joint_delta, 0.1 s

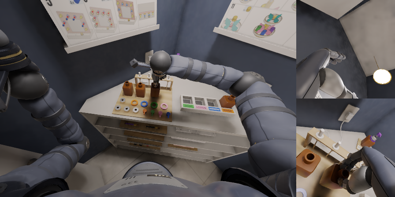R joints 80 27 -77 109 -133 100 -94, 545 -65 1001, 0 0 -100, 98 -20 0, 18, tips 15 30 124, 24 62 125, 6 62 125, -10 40 59, -21 39 54. L joints 31 13 8 141 -26 1 108, 344 220 1435, 32 -63 70, 20 -68 -71, 96, tips 15 12 123, 21 -106 124, 4 -106 125, -13 -107 122, -28 -104 102. Torso joints 687. Camera 126 -2 1392, 62 -3 -78, -4 -100 0

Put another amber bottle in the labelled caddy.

R513571523553534504479485t502513496i499493498m500493498r500501498l500501498 L501500498500499499499500
